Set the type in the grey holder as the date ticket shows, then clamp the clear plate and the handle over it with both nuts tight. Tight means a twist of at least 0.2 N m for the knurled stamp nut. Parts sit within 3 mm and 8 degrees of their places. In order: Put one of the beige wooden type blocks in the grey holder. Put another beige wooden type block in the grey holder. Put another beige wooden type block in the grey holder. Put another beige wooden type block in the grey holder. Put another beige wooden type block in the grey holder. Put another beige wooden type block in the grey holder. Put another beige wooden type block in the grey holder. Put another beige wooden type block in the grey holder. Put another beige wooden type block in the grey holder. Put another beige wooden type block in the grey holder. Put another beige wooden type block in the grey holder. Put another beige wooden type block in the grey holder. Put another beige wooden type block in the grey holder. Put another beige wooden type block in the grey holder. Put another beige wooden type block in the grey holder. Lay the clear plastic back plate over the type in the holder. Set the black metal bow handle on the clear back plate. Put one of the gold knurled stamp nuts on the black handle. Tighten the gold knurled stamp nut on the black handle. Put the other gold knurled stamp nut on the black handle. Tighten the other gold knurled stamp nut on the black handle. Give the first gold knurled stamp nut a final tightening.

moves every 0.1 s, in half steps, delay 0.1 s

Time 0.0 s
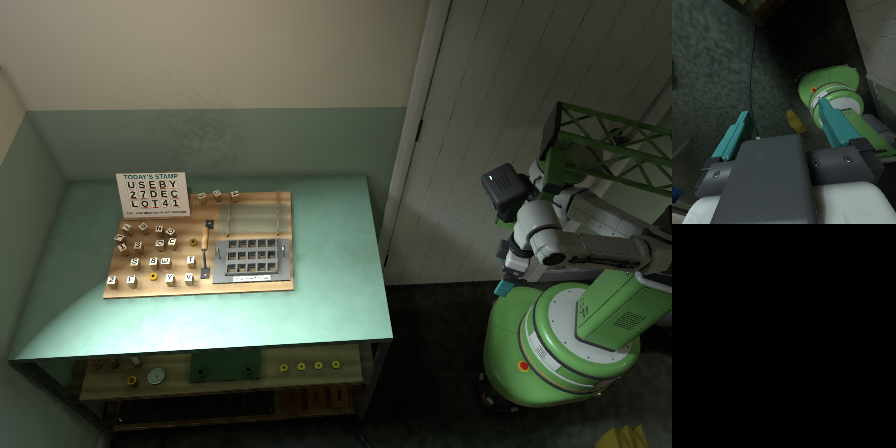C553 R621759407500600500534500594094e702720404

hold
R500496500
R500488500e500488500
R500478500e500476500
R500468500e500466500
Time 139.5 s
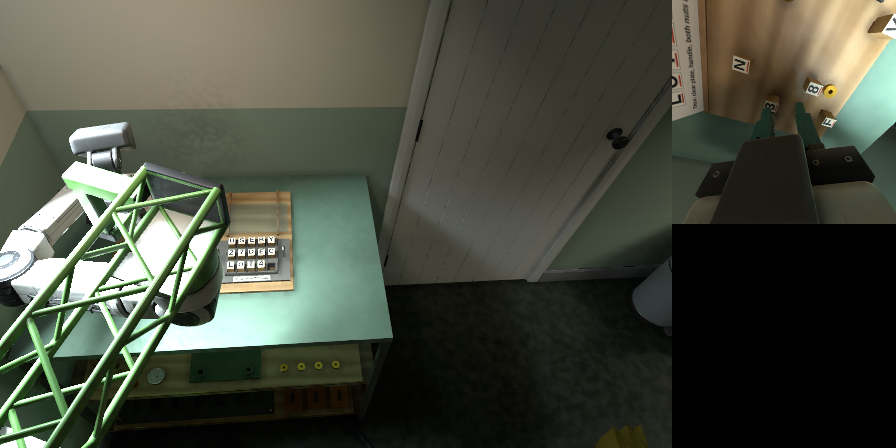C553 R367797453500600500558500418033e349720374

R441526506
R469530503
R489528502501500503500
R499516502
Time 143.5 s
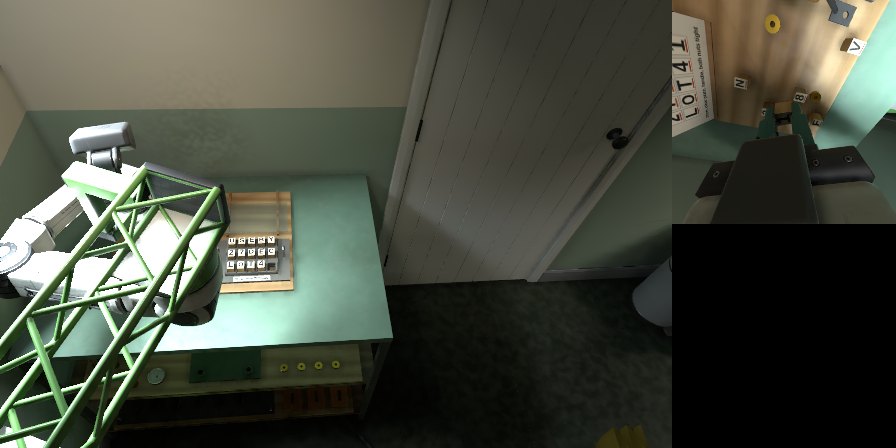C553 R389788450500600500546500411023e350715379

R620496490498518499500
R622498488500518500500
R622498488500518500500e525508577
R623498489500518500500e533508587
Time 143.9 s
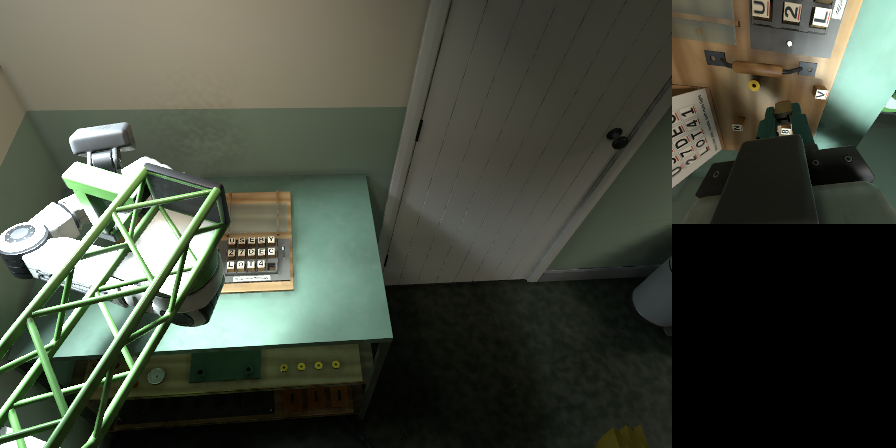C553 R415787448499600500534500406023e354717393

R622498488498518499500e542526588
R622498488499518497500
R622498488501520498500
R622500488500520500500
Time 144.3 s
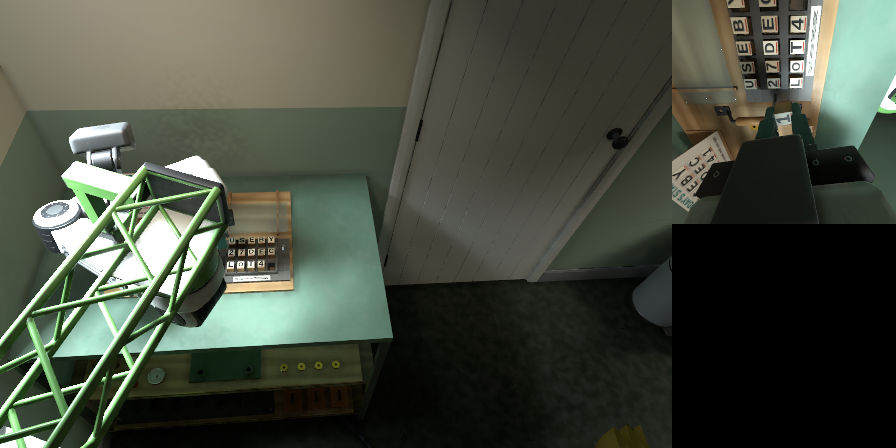C553 R441787446500600500521500402023e365722413

R617506487500516500500
R610516490500514500500
R590530491501512498500e577524564
R565544493
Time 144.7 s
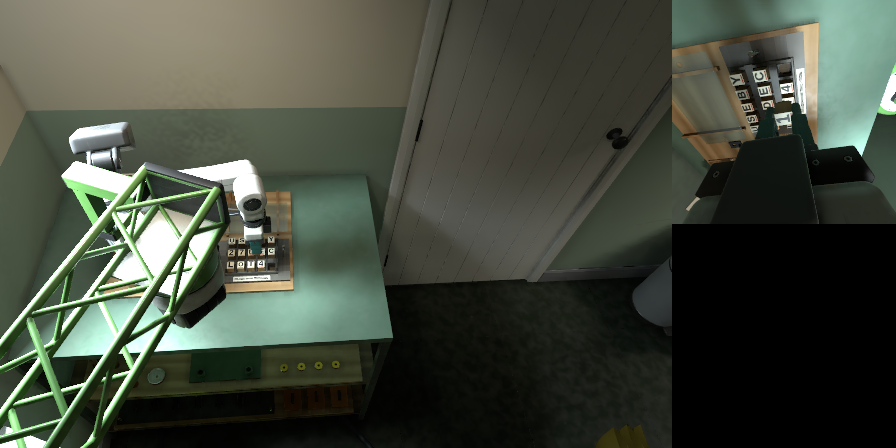C553 R464791443500600500510500400023e382727432

R537544496501502498500
R516538498
R503524499
R500510500
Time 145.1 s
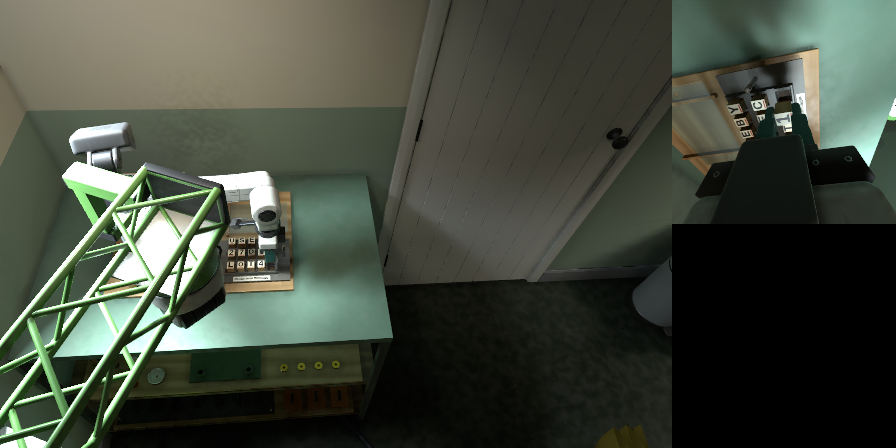C553 R469799443500600500509500400023e387732434

R500502500
hold
hold
hold
R500510500499502502500
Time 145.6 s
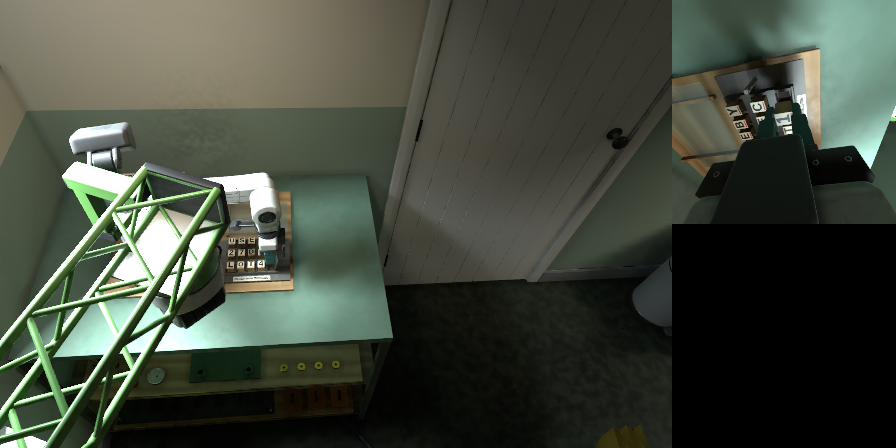C553 R469799443500600500509500400023e387733433

R500522500
R501532498
R498534499
R500530500
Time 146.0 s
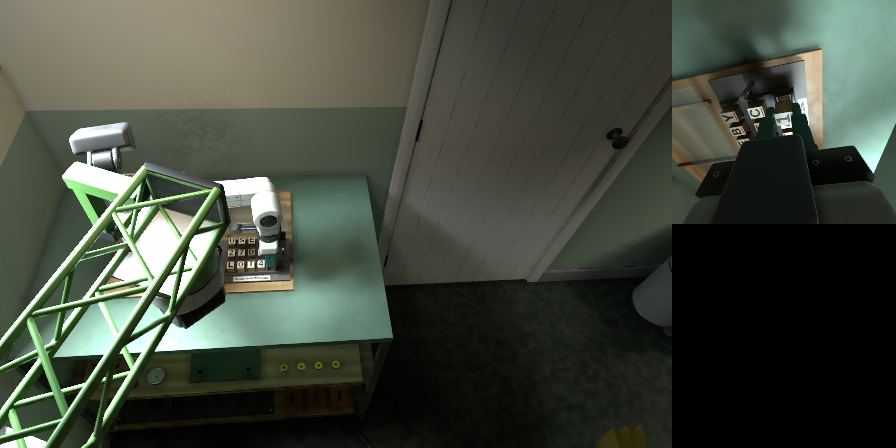C553 R469805443500600500508500400023e388736433

R500524500
R500520500
R500516500500500500510
R500510500
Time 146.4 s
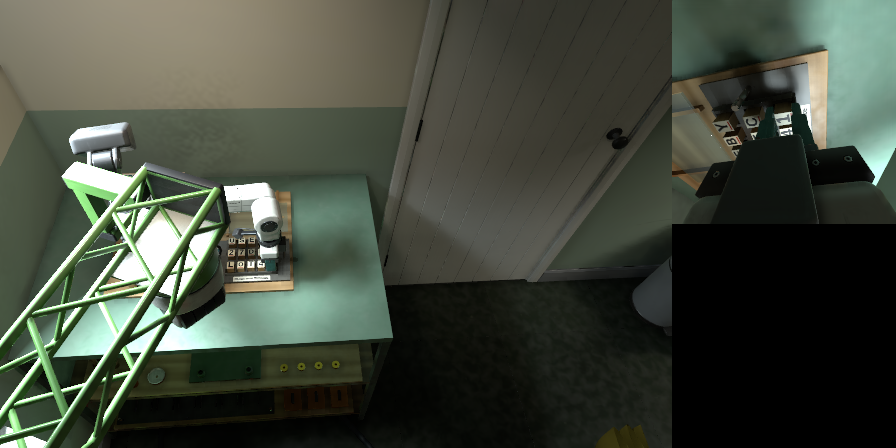C553 R469810443500600500508500400023e388738432

hold
hold
hold
hold
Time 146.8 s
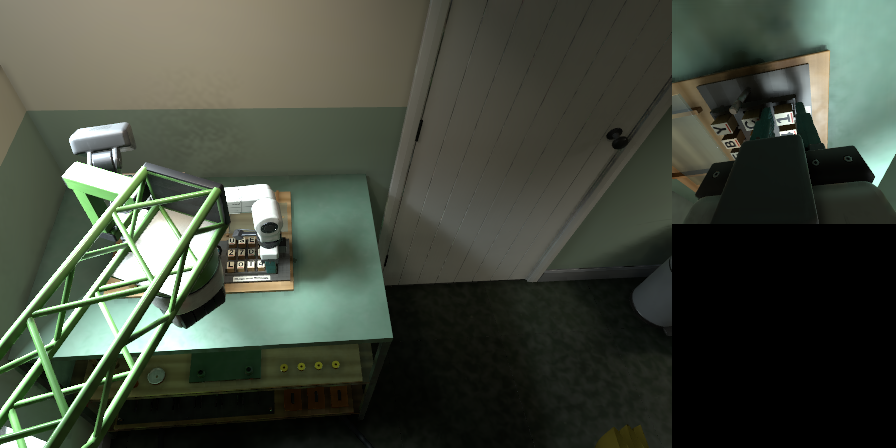C553 R469810443500600500508500400033e388739432

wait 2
R500486500
R498470499
R496454502
R490444508500500500533
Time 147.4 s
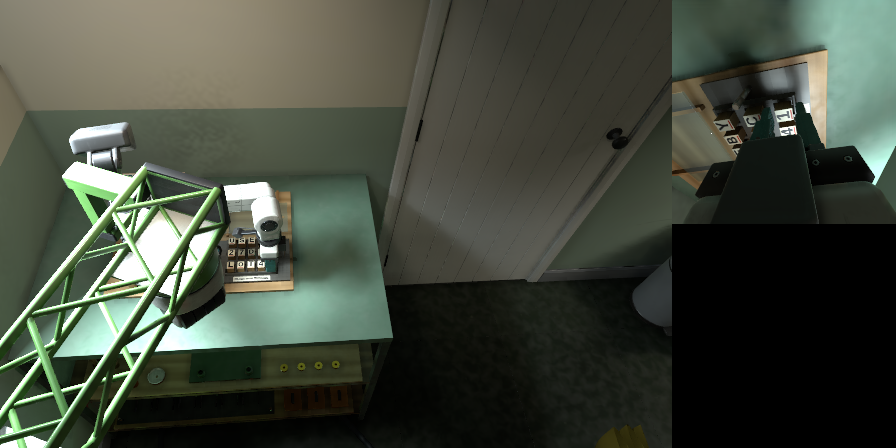C553 R469806443500600500508500400033e387736433

R468438519e470452494
R449436529
R443440534
R446452534
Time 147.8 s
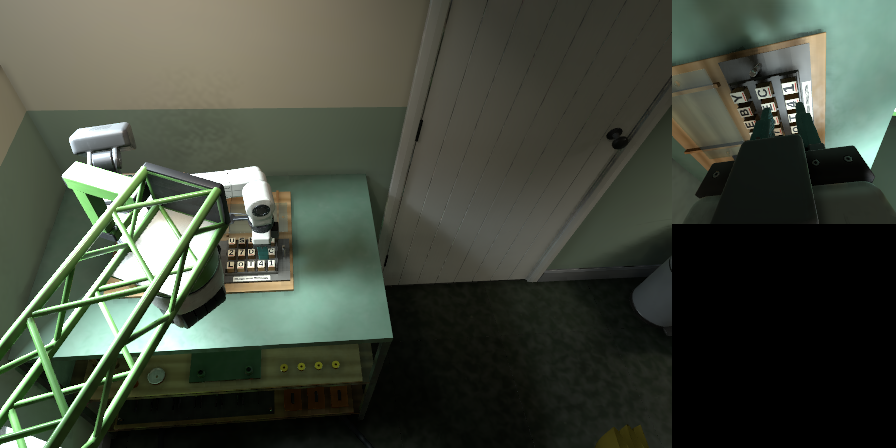C553 R461793447500600500508500400040e379726429

R458466527
R472480517
R487490508
hold
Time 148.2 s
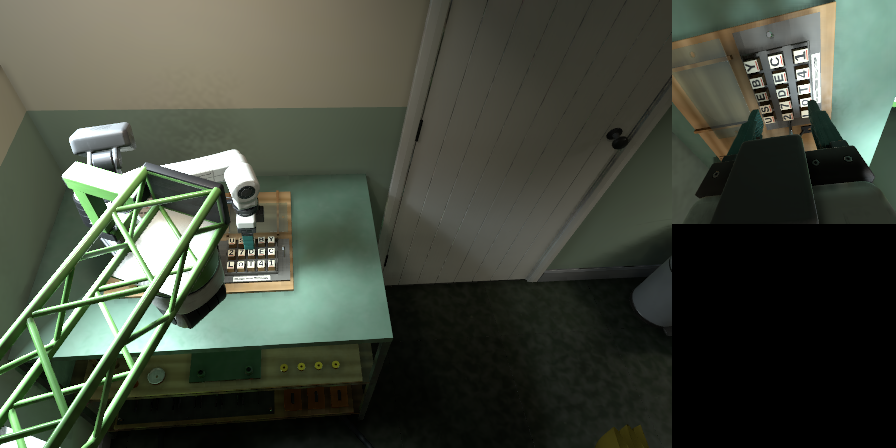C553 R453787452500600500508500400066e375722426

hold
hold
hold
B502497499
B508488495
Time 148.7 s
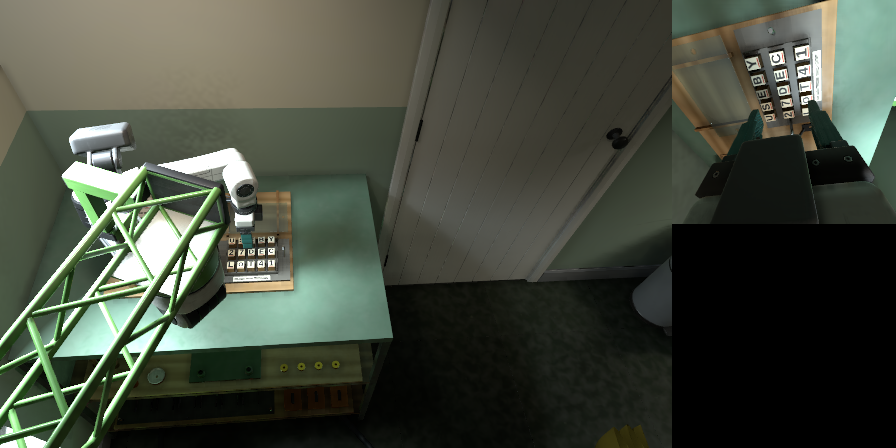C553 R453786453500600500508500400066e376722426

B516476490
B522466486
B527459483
B530454481
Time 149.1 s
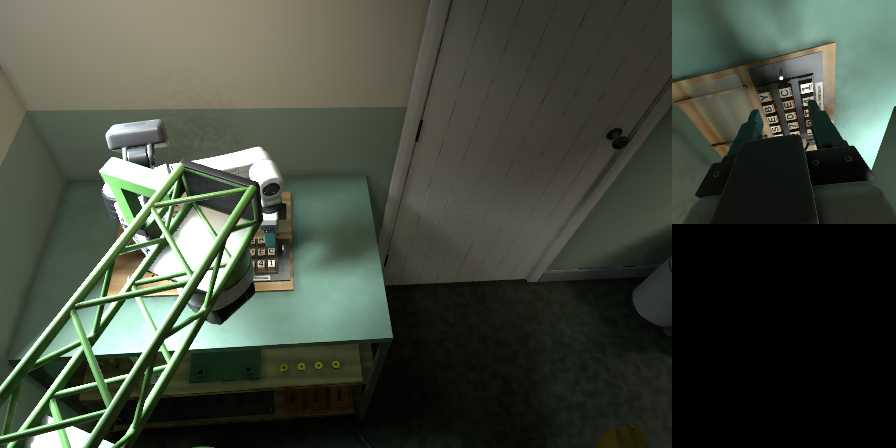C553 R473786455500600500504500400066e391722430

B530453481
B528456482
B524463485
B518473489
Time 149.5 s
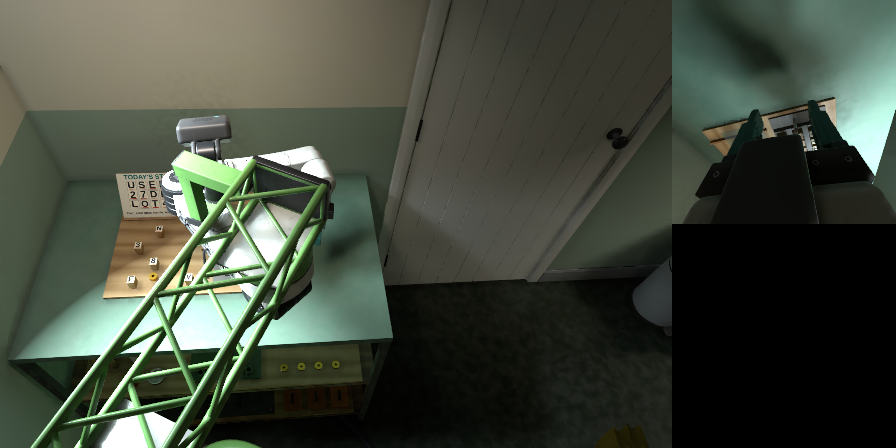C553 R508787457499600500498500400066e428722438

B510486494
hold
hold
hold
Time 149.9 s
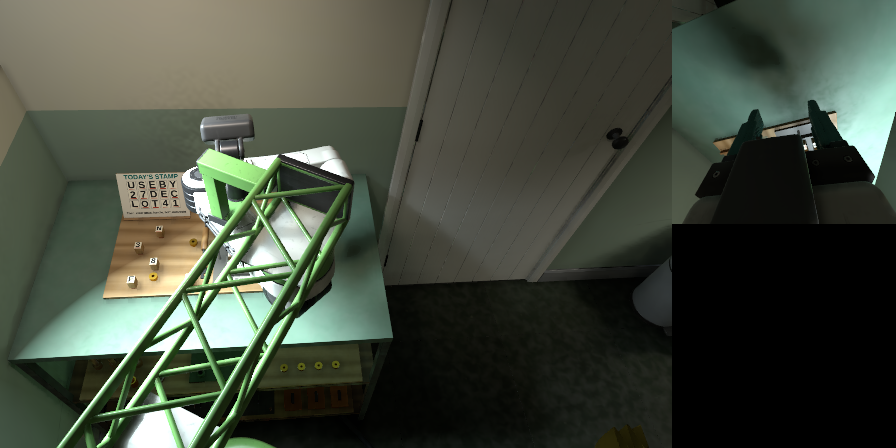C553 R513786458499600500497500400066e433722440

hold
hold
R501506513509500501500 B500500500
R503516531521498502500
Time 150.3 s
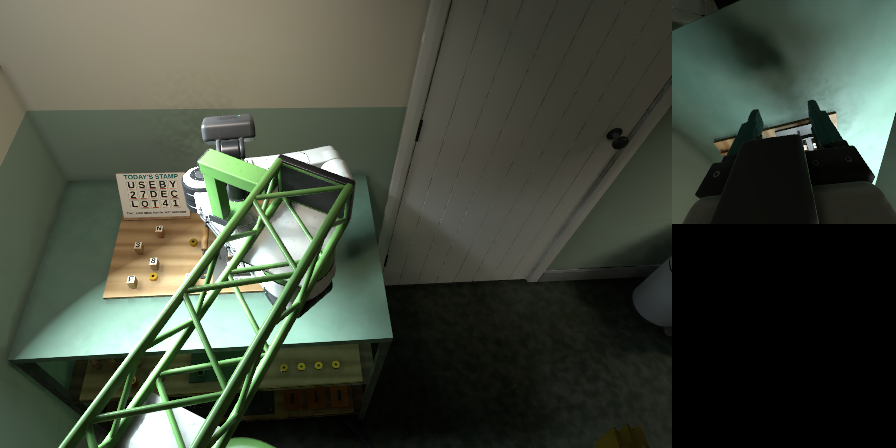C553 R514787459499600502497502400066e434722440

R504524555534498504500
R504526580550496505500
R504518609568494507500
R502506629584492508500
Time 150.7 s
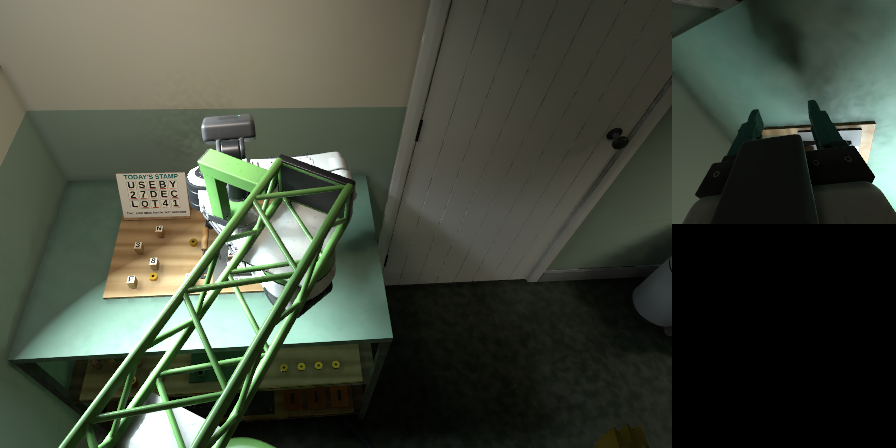C553 R514792475495593536499536407066e437723442

R501486631591490511500
R500472621595488513500
R495476608592482514500
R487488595585472514500e581552530
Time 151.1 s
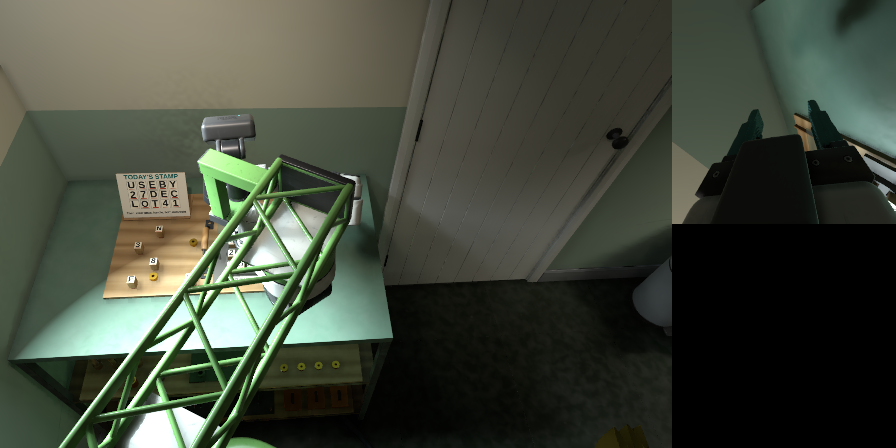C553 R514789501482551584500586449066e447728447

R466508583569456515500
R447526571553444514500
R438530545534444511500
R439522519519450508500
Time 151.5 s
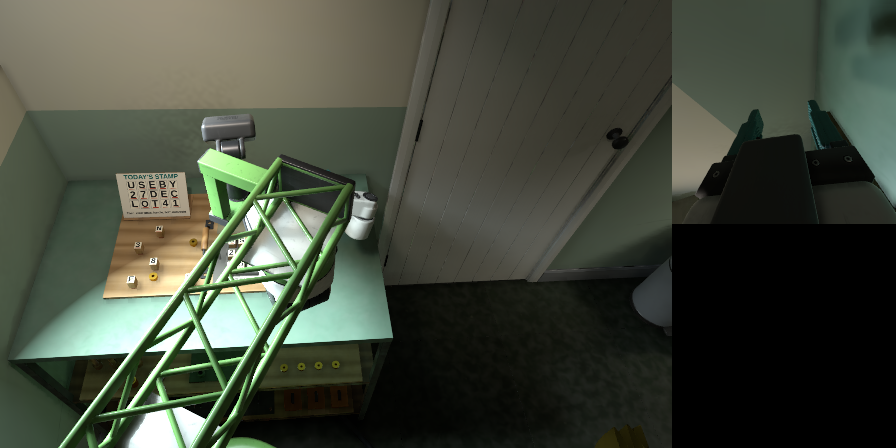C553 R504793516448513584502599486066e464742451

R444518508511454505500
R456518501508458503500e522586460
R466514494505466503500e505628424
R465510484503470502500e510612425
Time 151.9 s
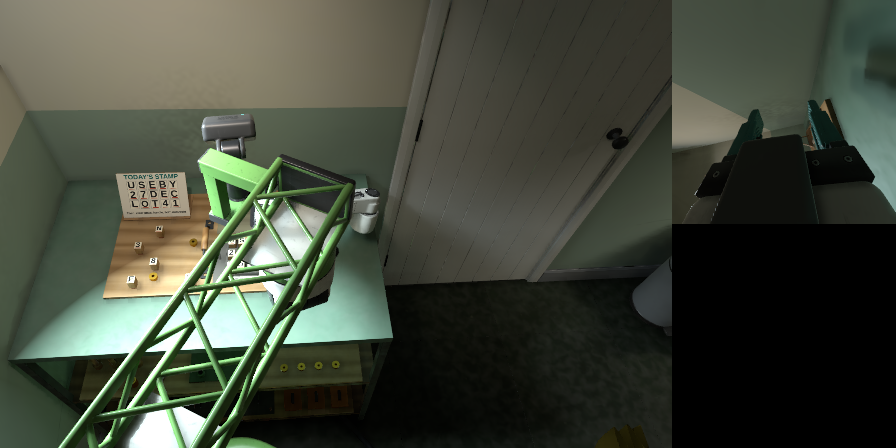C553 R496796517426507567502600493066e470752447

R472504484503474502500e524578444
R477504484503476502500e532558456
R480506484503476502500e537550462
R478506485503474502500e542538470
